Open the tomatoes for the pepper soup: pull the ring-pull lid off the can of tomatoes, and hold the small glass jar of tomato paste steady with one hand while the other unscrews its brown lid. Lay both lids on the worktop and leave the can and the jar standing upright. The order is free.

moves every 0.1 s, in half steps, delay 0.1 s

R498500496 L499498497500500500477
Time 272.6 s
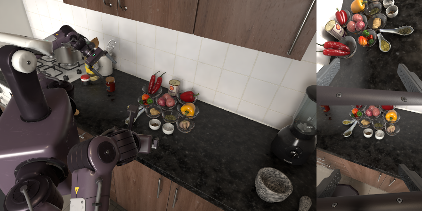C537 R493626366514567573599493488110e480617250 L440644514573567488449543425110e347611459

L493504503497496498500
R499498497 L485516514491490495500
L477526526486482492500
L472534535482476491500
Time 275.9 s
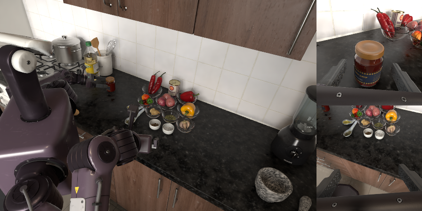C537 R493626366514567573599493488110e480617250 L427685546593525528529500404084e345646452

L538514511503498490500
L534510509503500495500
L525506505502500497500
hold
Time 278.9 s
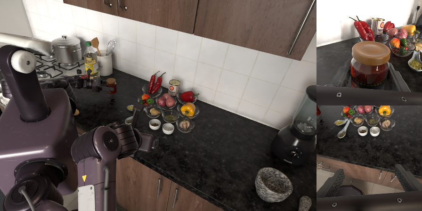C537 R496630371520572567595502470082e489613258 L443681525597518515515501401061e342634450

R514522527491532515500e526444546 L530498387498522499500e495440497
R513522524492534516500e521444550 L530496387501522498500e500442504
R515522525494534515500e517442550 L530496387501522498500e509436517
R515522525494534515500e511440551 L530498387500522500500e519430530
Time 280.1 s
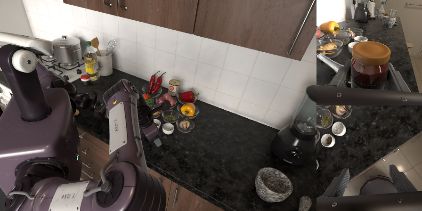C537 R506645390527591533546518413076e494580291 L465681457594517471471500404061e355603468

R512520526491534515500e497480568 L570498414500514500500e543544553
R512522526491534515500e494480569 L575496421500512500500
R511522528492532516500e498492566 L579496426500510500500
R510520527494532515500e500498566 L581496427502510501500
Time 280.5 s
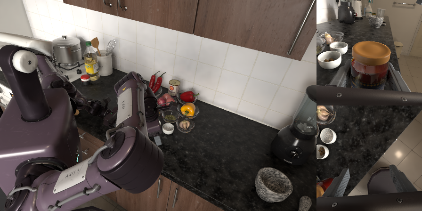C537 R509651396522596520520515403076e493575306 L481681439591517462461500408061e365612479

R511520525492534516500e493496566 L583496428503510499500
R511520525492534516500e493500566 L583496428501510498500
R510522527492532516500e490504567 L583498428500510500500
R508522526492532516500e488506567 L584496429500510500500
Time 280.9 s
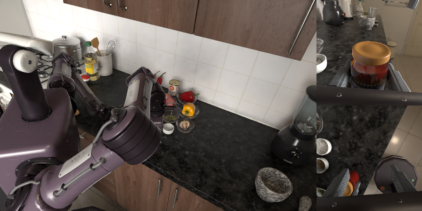C537 R512655403513599509493510401076e492575320 L499681423587517455454500411061e387625492

R508520526494532515500e493516566 L581496432500508500500
R506522522494532515500e499524560 L570496442500506500500
R504528516494530515500e499526556 L554494456501506498500
R503540511497518510500e504526540 L528494477
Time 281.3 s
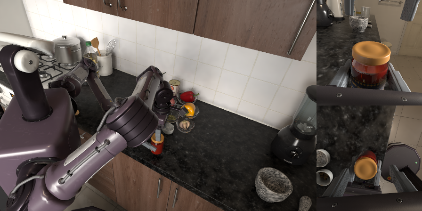C537 R514661409502600501468502405076e490578334 L516682409584518449448500414061e413632495

R502548508 L509494493
R499544502
R497536498
R498520496
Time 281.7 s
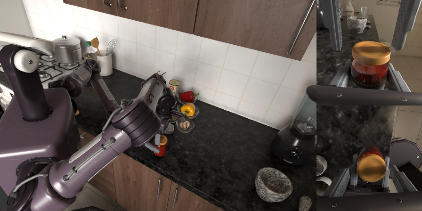C537 R515671410499600500463500407076e492583339 L518681408584518448448500415061e418633494

hold
hold
R497498498501500498460
R498498499500500500460
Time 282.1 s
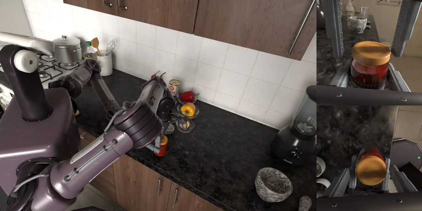C537 R515672410500600500463500407076e493584339 L518681408584518448448500415061e418633494

R499498497500500500460
hold
R498498496500500500460
R498498499500500500460
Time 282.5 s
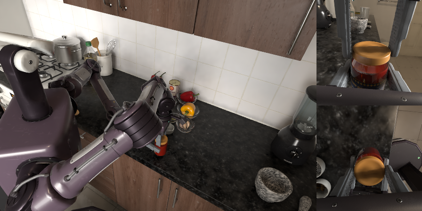C537 R515672410500600500463500407057e493584339 L519681408584518449448500415061e418633494

R497498501501498498490
R497498501501498498490
R498498499500500500490 L495498492500502500500
hold
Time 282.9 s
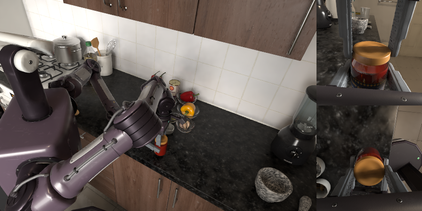C537 R515672410500600499463499407057e493584339 L519681408584517449448500414061e418633494

R500498500503500499500
hold
hold
hold
R497496501501460498500
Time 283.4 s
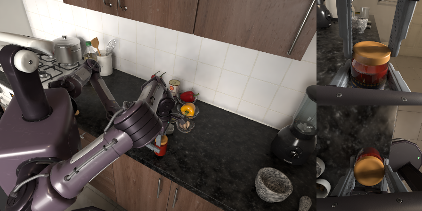C537 R515673410499600500463499407057e493584339 L519681408584517449448500415061e418633494

R498496499501422498500
R497498498502402501500
R498496499503400499500
R499496502503402499500
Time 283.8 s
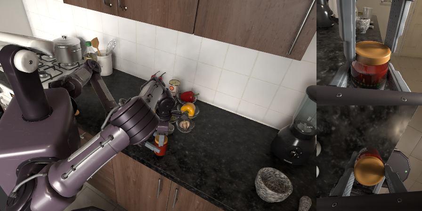C537 R515672410499600499506499400057e491582340 L519681408585518451450500413061e418633494

R499494502503406499500e475478511 L497496493
R499494502503408499500
R499494502503408499500
R499496502503408499500
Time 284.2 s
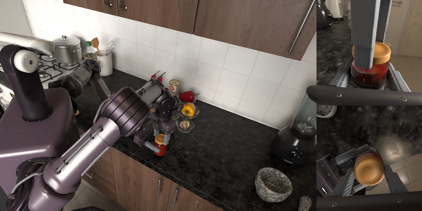C537 R515672410500600499570499429057e486576341 L519681408584518449448500414061e417633494

R499496502502408501500e495498504
R497496501502406501500e502504504
R499494502503414499500e502504501
R499484502503446499500
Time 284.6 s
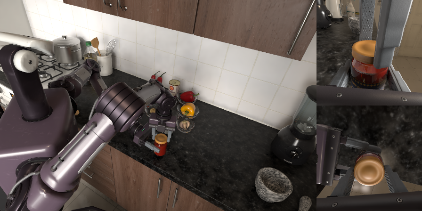C537 R515672410500600499600500491057e483574342 L518681408584517449448500415061e417633494

R497474501
R496476502
hold
hold
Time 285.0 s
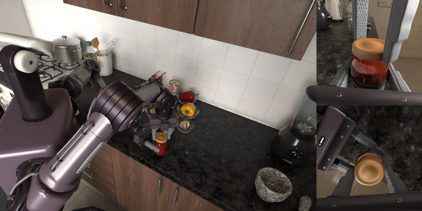C537 R515669410500600499599500515057e482573341 L518680408584516448448500415061e417633494

hold
hold
hold
R496498495
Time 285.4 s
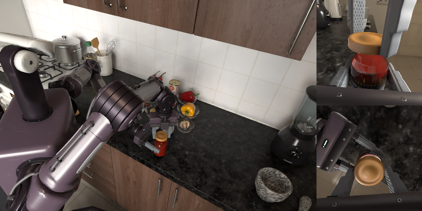C537 R515668411500600500599500515057e482573341 L518681408584518448447500415061e418633494

R497498493
hold
R498498496
hold
hold
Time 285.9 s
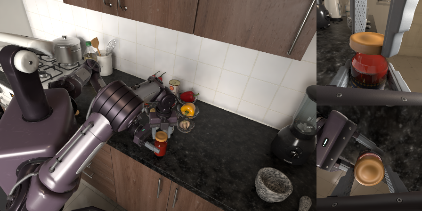C537 R515668410500600500599500514057e482573340 L518681408584517448447500415061e418633494

R514490488500504500500
R533484476500510500500 L495498501
R561492460500516500500 L477498514500498500500
R582506449500520500500e533524487 L455498532500494500500
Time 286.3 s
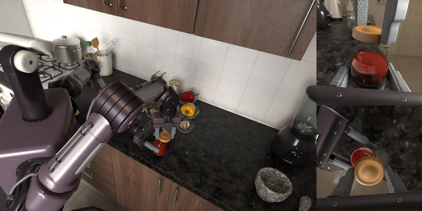C537 R520666407500600500600500509057e482572339 L518681409584517448448500415061e417633494

R589512444500524500500e543536486 L435496550501492498500
R591514445500526500500e545544487 L422496560501492498500
R588514446501524498500e545550492 L416498566498490499500
R589516444499524497500e543558498 L416498566498490499500
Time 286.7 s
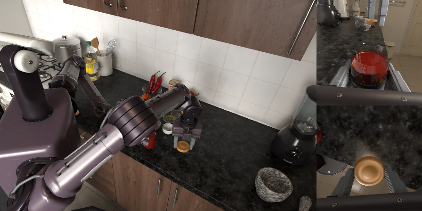C537 R541669396499600500600501491057e491579335 L503681421587518454453500412061e398628494

R583534447498522499500e541570506 L417498565500490500500
R571556456500520500500e538574511 L417498565500490500500
R542580472501512498500e533570508 L416498566500492500500
R517594487e529572501 L415498568500492500500
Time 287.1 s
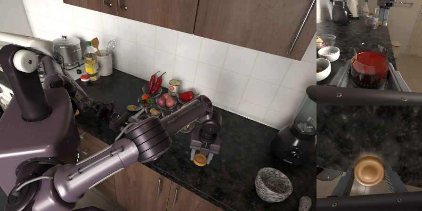C537 R558679386499600500597501475057e500592335 L485681435590518461460500408061e373618485

R500592496e524568503 L418498570501490498500
R497580498 L424500576501490498500
R498552499500500500500 L434500584498488499500
R498524499 L441498591498484499500
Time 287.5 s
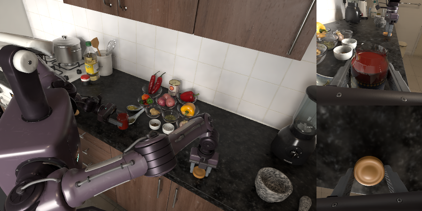C537 R559698385500600500597500475057e505606334 L468681452593518468467500406061e358606472

R498508499 L450498599500480500500
L458498601500480500500e489496484
L466498603500480500500e494504494
L471498606501478498500e490514494
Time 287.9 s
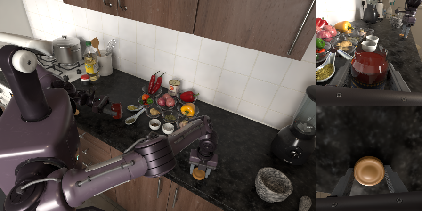C537 R559699385500600500597500475057e505608335 L457681474597517481481500402061e354602465

L471496606501478498500e486522492
L470498605500480500500e486524492
L470498605500480500500e489526496
L470496605500478500500e491528499
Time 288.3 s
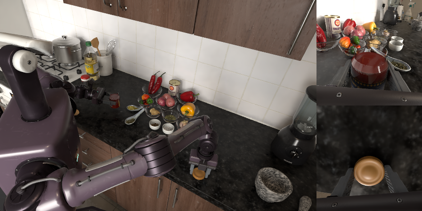C537 R559699385500600500597500475057e505608335 L451681497598517496496500400061e351606463

L468496604502478501500e493530503
L468496604502480501500e495534504
L470496605501480498500e503534511
L470496605501478498500e506532513
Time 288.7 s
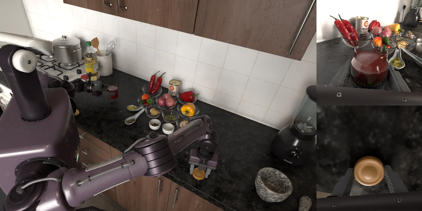C537 R559699385500600500597500475057e505608335 L444681521598517511511500401061e349612463

L468498604500478500500e507534516
L468500600500480500500e510538515
L476518579502484501500e510546518
Re500508507 L482536554502488501500e513552517
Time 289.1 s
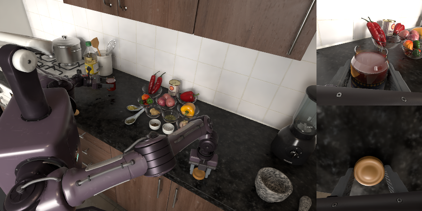C537 R559699385500600500597500475057e505608335 L437682544595517525526500403061e351620466

L492534525
R497502498502500501518 L497522505500498500526
L500510496
hold
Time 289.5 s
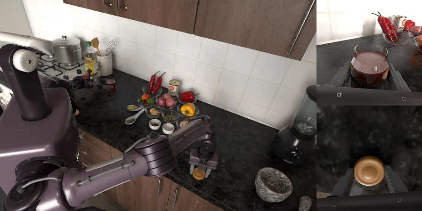C537 R559699385500600500597500475057e505608334 L436688549594517529529500404061e352627468

hold
hold
hold
hold
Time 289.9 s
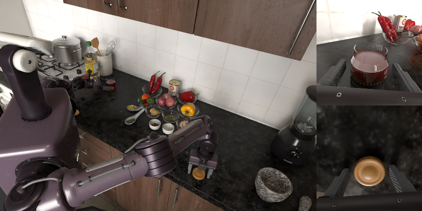C537 R559700385500600500597500475075e505608334 L436689549594517529529500404087e353628469

hold
R498472499508500498500 L493472496499500506500
R497446501516502496523 L487444495497500512500
R489430503525504494500 L481420489495500516500
R478432510530504492500 L479406488493498519510
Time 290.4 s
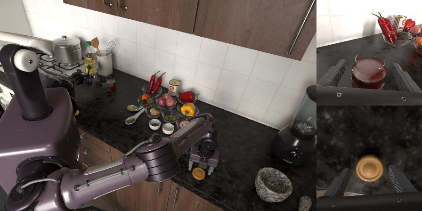C537 R558691386503599511596500473075e507602323 L433679549592525529530500405087e351615466

R474446517534502490500 L501406487492498521500
R472468520535502488500 L530420485492496521500
R470480524538504488500 L566452483492492516500e520442493
R465482523537504489500 L590480482495488513500e524466510
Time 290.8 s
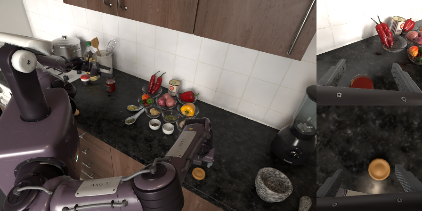C537 R553682390511594533596499472098e507600307 L437663546587539530533499406090e352599461

R461482523537502489500 L600492481496488511500e528480524
R461482523538502488500 L600496481495486509500
R462480521537502489500 L598496480495486509500
R461480519537502489500 L599494478494488510500
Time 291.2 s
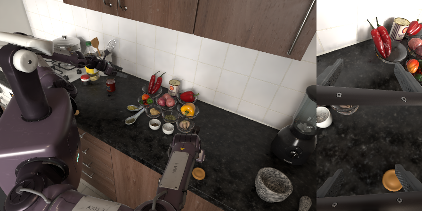C537 R545679395520580557595499469098e506606288 L460662543580548536542498409097e358593465

R461480519535502488500 L599494478494488510500
R461480519535504488500e484530456 L601494479495486509500
R463478520538504488500 L601494479495486509500
R464480518537502489500 L598494480496488511500
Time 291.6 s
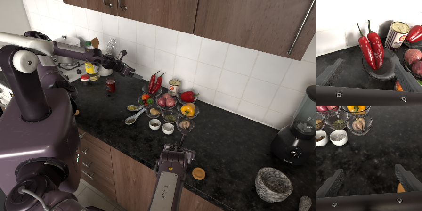C537 R537674400528560575594499466098e502613277 L482661538573555541551497414097e368594475

R468482514531502491500 L599494478496488511500
R475486511523502493500 L598494480495486509500
R485492505512500496500 L590494482495488509500
L579494484495488509500
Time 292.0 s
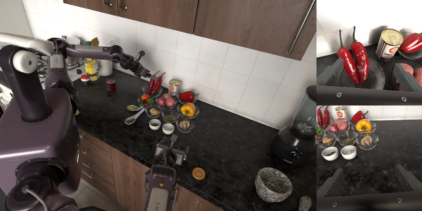C537 R531671403532542585593500465098e500621271 L505660534564562545559498419097e384605488

R497498498503500499500 L575496484495488509500e615642534
L581496481495488509500e637626512
L589490476498490508500e650588492
L579492477498492508500
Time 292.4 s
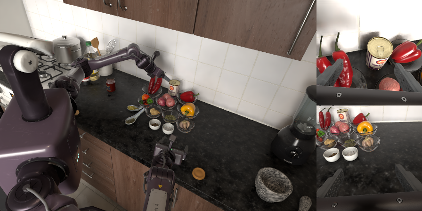C537 R530671404532541586594500465098e500622271 L522660532556568547566498425097e408632495

L558494481499494506500
L528494489
L503496495500498500500
hold
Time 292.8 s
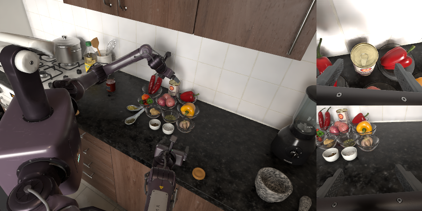C537 R531671403532540586594500465098e499622271 L533660529551571549568500427097e428638492

R498498499 L497496498
hold
hold
R502500497
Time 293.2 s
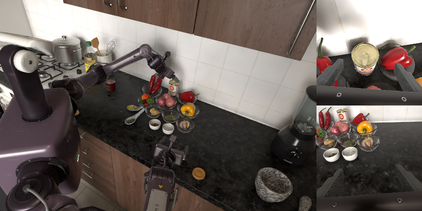C537 R531671403532540586594500465098e500622271 L533660529551571549569500427097e428638492

L499496497
hold
hold
L505514508500500500497
L512534519500500500497
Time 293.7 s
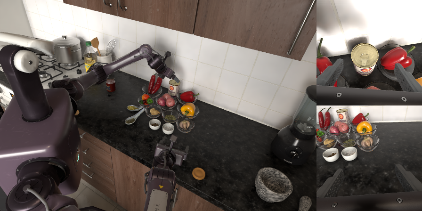C537 R531671403532540586594500465098e500622271 L533659529551571549569500427097e428638492

L519550527
L521556531
L521552527
L518544520
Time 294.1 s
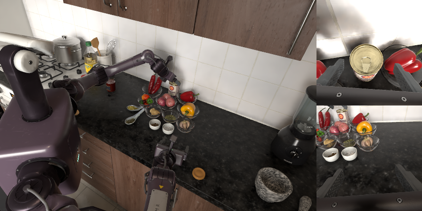C537 R531671403532541586594500465098e500622271 L537670535551571548569500427094e429641491

L517536515
L515534514
L514530511
L511522509
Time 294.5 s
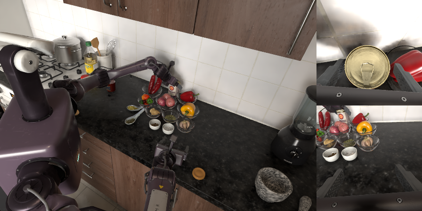C537 R531671403532540586594500465098e500622271 L542679540551571548569500427094e432643489

L505510503
hold
hold
L497496498500500500460
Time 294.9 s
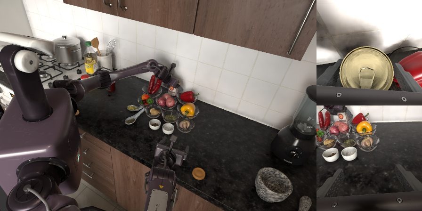C537 R531671403532541586594500465098e500622271 L543683541551571548569500427094e433644489

L497496498500500500460
L498496496500500500460
hold
hold
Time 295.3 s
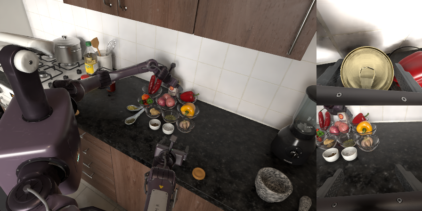C537 R531671403532540586594500465098e500622271 L543682541551571548569500427094e433644489

L498498499501500498460
L499498497501500498490
L499498497500500500490
L499498497500500500490
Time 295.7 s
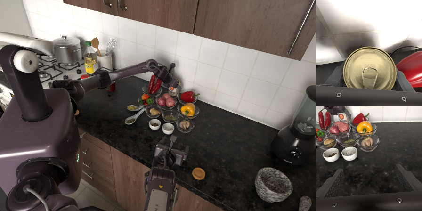C537 R531671403532540586594500465098e500622271 L543682542551571549569500427072e434644489

hold
R498498499
hold
hold
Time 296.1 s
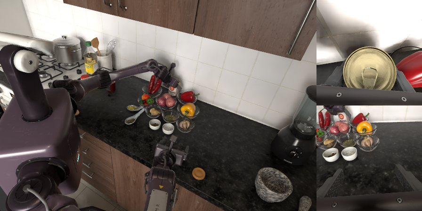C537 R531671404532540586594500465098e500622271 L543682542551571549569500427072e433644489

hold
hold
L500470496
L500440496
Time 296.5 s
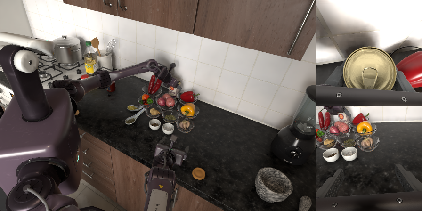C537 R531671404532540586594500465098e500622271 L543682542551571549569500427072e433644489

L499406495
L497390489
L497394466499508497500
L498414441501514498500
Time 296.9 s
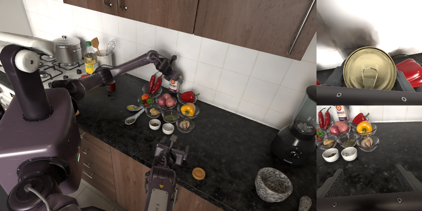C537 R531671404532541586594500465098e500622271 L543667541551571549569501427072e436639489

R496502491501500498500 L497444415501520498500
R495506485504500498500 L497472396501526498500
R491510480505500499500 L496488386500530500500
R488512477507500497500 L495492383500530500500
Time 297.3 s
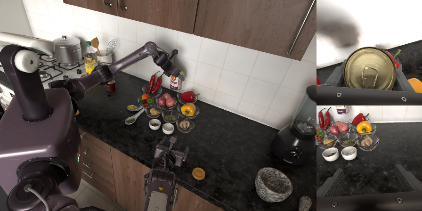C537 R531672402533539586594500465098e499623269 L543655524558570541557500418072e435637490

R489512475508500498500 L495494383500528500500
R491512476508500498500 L496494386500528500500e492492505
R490512478507500497500 L497492384498528499500e490474508
R488512477507500497500 L494492385498528499500e490476508
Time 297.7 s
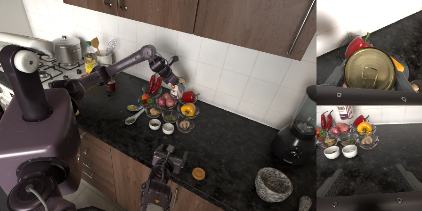C537 R529675398533534588594500465098e495626265 L543655499565571527538501407072e432638491

R492508479507500497500 L494494385501530498500e502480501
R493508484505500499500 L494494385501530498500e511488497
R496504491 L495494383500528500500e514486499
L495496383500528500500e525490494
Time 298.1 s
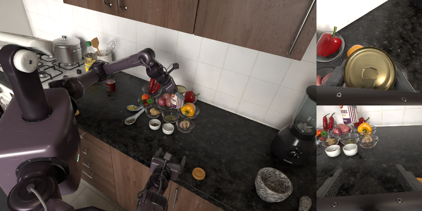C537 R527677394534530589594500465098e492629261 L542655472570571511514501401072e432633491

L496494386500528500500e527490493
L493496386498528499500e529490490
L493494386498530499500e533496487
L492496385500530500500e540500484
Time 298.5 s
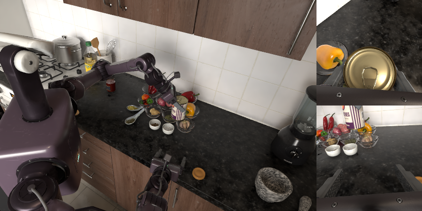C537 R528677394534529589594500465098e492629261 L542655450571571497496500400072e436631490

L493496386500528500500e545490480
L493502391500528500500e542492481
L492526409500524500500e532510482
L493552433500518500500e516526489
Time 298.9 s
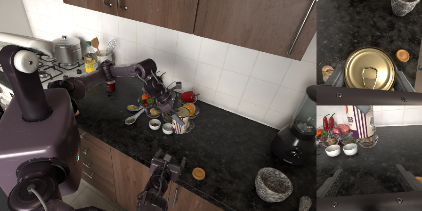C537 R528677393534529589594500465098e492629261 L541656425568571482474500403072e445630487

L497568463e500538496
L496576488e489544498
L496580500
L496574502
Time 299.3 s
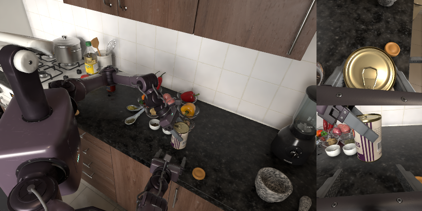C537 R528677393534529589594500465098e492629261 L541670416567571476466500406072e445637485

L495552501
L496524500
L496506500
hold
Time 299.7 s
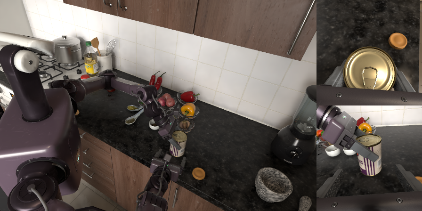C537 R528677393534529589594500465098e492629261 L541682416567571477467500406072e442643485

hold
hold
hold
hold
